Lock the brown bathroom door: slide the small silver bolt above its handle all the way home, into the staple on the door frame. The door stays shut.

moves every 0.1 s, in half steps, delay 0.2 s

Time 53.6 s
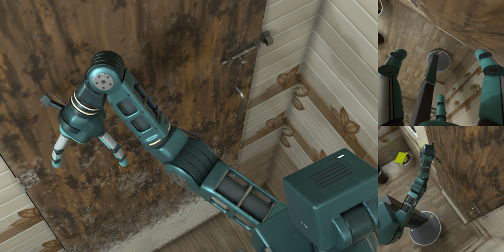C561 R448775390500600500586500552148t500416653i573542653m427542653e504762372

hold
R500500500500502503500t500506500i495497500m505497500
R500500500499504507500t500512500i490494500m510494500
R501504499497506514500t500511500i490494500m510494500
R506508497496508521500t500509500i491495500m509495500
R511510497497508525500t500506500i491495500m509495500
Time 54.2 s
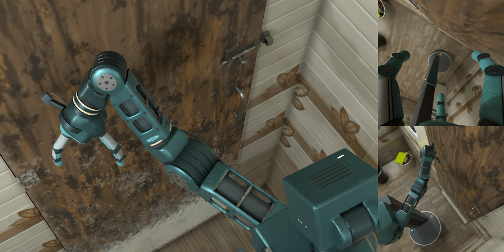C561 R448775389497600499586503550134t500425653i565538653m435538653e504763372

R521512498498510528500t500505500i491495500m509495500
R530514498500510531500t500505500i491495500m509495500
R540516502503508531500t500507500i491495500m509495500
R548516505507508530500t500508500i491495500m509495500
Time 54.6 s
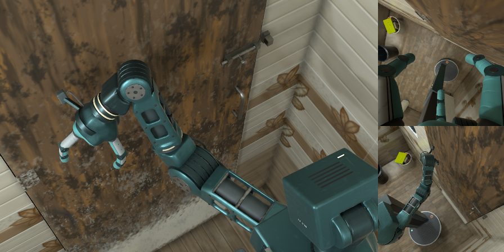C561 R451777389478597499587521544112t500433653i554531653m446531653e506778376

R555516512512508528500t500508500i490494500m510494500
R561516518516506527500t500508500i490494500m510494500
R564516526520506525500t500508500i490494500m510494500
R567516532524506521500t500508500i489494500m511494500
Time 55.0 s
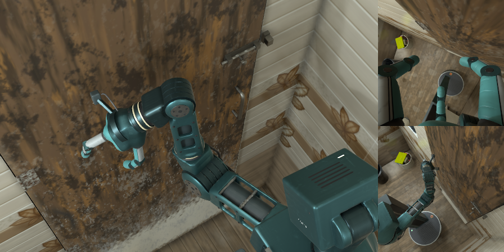C561 R460780391457590507583537541089t500442653i544525653m456525653e513796380

R568514539526506517500t500509500i489494500m511494500
R570514543527504515500t500512500i489494500m511494500
R570514546530506512500t500512500i495497500m505497500
R568514547530506510500t500513500i496498500m504498500
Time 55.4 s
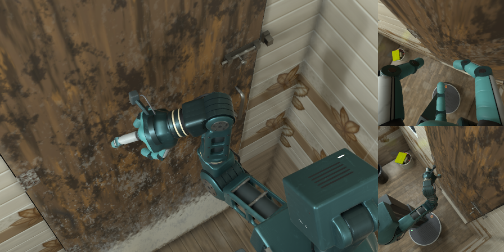C561 R474783399444580524579542545062t500453653i531518653m469518653e524809385

R569514550531506508500t500502499i497498499m503498499
R569514550531504505500t500510496i485491494m515491494
R569514550531504505500t500504500i499500500m501500500
R569514550533506504500t500503501
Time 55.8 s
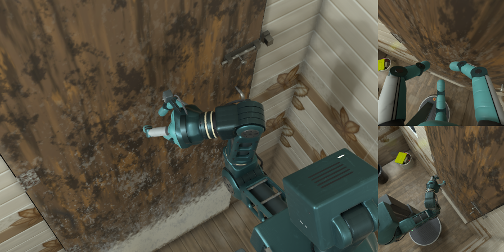C561 R488786409440567543578537551046t500465652i525515652m475515652e537818389

R569512550533506504500t500501502
R567512549533506504500
R566512547533506504500
R564512546533508504500
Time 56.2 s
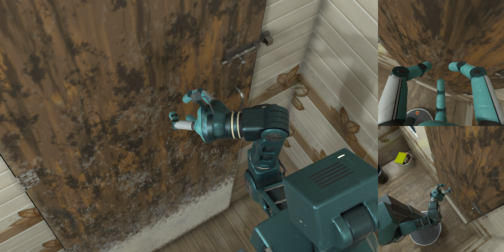C561 R502788420440553559579527555041t500470653i525514653m475514653e551826389

R564510546533508504500
R563510544531508505500
R563510544531508505500
R561510543531508505500
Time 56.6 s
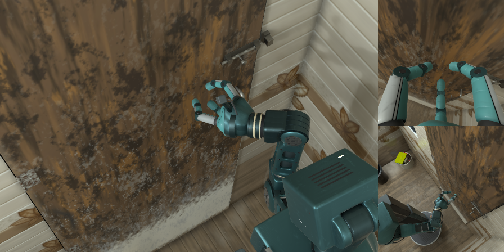C561 R517790431442534574581515556041t500471653i525514653m475514653e567837383

R561510543533508504500
R557510539531508505500
R551510536528508505500
R541508529523506503500
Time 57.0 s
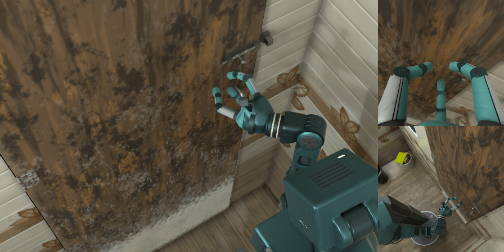C561 R529791439445516582583507555041t500471653i525514653m475514653e574843377

R531506522518504501500
R520504517513502501500
R510504510507502501500
R506502506
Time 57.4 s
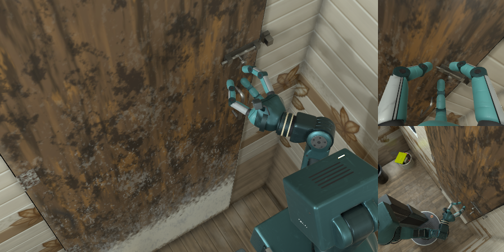C561 R537792445448502585585501552041t500471653i525514653m475514653e578847371

hold
hold
Rt500501500i499499500m501499500
R500504506t500506500i495497500m505497500
R499512513
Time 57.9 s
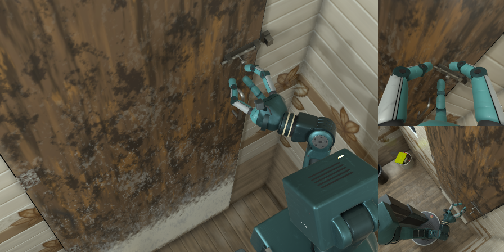C561 R538793446448500586586500552041t500471653i525514653m475514653e579847369

R499520521t500506500i495497500m505497500
R499524527t500506500i495497500m505497500
R498524531t500506500i495497500m505497500
R498524531t500506500i495497500m505497500
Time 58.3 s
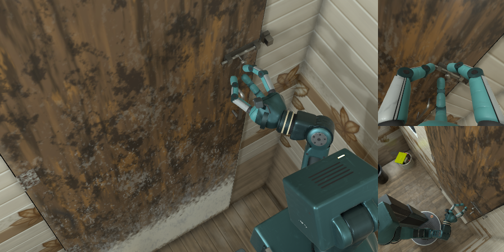C561 R538796449448500586586500552029t500477653i520512653m480512653e579848369

R496520530t500506500i495497500m505497500
R495518528t500506500i495497500m505497500
R493514524t500506500i495497500m505497500
R493510521t500506500i495497500m505497500
